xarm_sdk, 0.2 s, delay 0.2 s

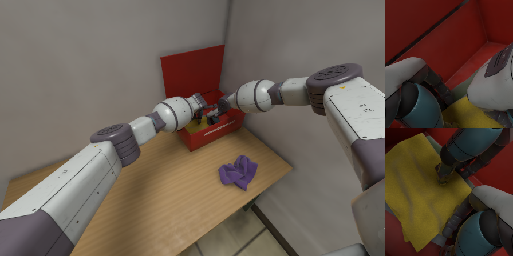R 782 -317 830, -20 -16 -97, 87 43 -25, 16, tips 22 40 153, 30 76 155, 6 76 155. L 846 -214 873, 0 -6 -100, -100 4 -1, 31, tips 22 -32 153, 30 -84 155, 6 -83 154. Base. Head -12 45. Camera 114 -17 1546, 69 -15 -71, -21 -98 0
right.set_servo_cartesian([782.1, -316.6, 830.2, -165.7, 3.2, 117.0])
right.set_gripper_position(113)
right.move_thumb(21.5, 39.8, 153.5)
right.move_index(29.7, 75.9, 154.5)
right.move_middle(6.0, 76.3, 154.7)
left.set_servo_cartesian([846.3, -214.3, 873.2, -179.7, -3.6, -92.3])
left.set_gripper_position(224)
left.move_thumb(21.5, -32.2, 153.3)
left.move_index(30.2, -84.5, 154.7)
left.move_middle(5.8, -83.3, 154.4)
base.move(0.0, 0.0, 0.0)
head.move(-12.1, 45.0)

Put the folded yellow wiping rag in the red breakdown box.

right.set_servo_cartesian([781.8, -317.1, 827.5, -165.5, 3.3, 117.0])
right.set_gripper_position(129)
right.move_thumb(21.7, 39.5, 153.0)
right.move_index(29.7, 80.9, 155.5)
left.set_servo_cartesian([843.9, -215.4, 872.4, -178.3, -3.3, -92.4])
left.set_gripper_position(163)
left.move_thumb(20.8, -36.4, 152.6)
left.move_index(29.9, -79.1, 154.4)
left.move_middle(5.8, -78.5, 153.9)
